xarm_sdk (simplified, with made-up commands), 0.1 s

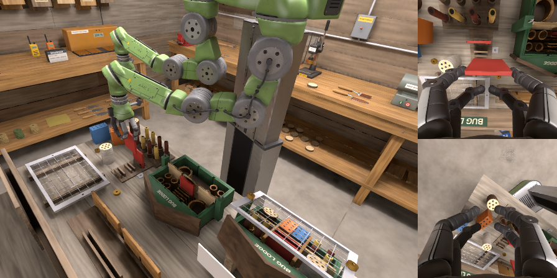R 307 -532 1062, -1 0 -100, -78 63 1, 25, tips 18 -21 146, 18 21 147, -18 21 147, -18 -20 147. L 425 -175 1025, 1 -1 -100, -26 96 -1, 74, tips 18 46 146, 18 -44 147, -18 -11 141, -18 10 141. Base. Camera 576 656 1581, -46 -68 -57, -85 52 7
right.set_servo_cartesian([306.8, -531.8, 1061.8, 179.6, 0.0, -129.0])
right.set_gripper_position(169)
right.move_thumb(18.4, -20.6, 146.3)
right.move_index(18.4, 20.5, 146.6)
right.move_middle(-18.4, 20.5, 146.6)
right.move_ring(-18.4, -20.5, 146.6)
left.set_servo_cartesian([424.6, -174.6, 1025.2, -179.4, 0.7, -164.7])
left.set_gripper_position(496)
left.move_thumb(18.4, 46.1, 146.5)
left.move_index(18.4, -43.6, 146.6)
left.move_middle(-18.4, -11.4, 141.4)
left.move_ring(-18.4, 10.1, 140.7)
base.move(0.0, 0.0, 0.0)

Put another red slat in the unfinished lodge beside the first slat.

right.set_servo_cartesian([306.3, -530.9, 1062.5, 179.7, -0.1, -129.0])
right.set_gripper_position(171)
right.move_thumb(18.4, -20.5, 146.3)
right.move_index(18.4, 20.9, 146.7)
right.move_middle(-18.4, 20.9, 146.7)
right.move_ring(-18.4, -20.8, 146.7)
left.set_servo_cartesian([399.4, -123.4, 1029.5, -180.1, 0.3, -164.7])
left.set_gripper_position(399)
left.move_thumb(18.4, 22.2, 143.5)
left.move_index(18.4, -9.4, 139.6)
left.move_middle(-18.4, -11.0, 141.2)
left.move_ring(-18.4, 10.0, 140.8)
base.move(-0.2, -0.1, 0.0)
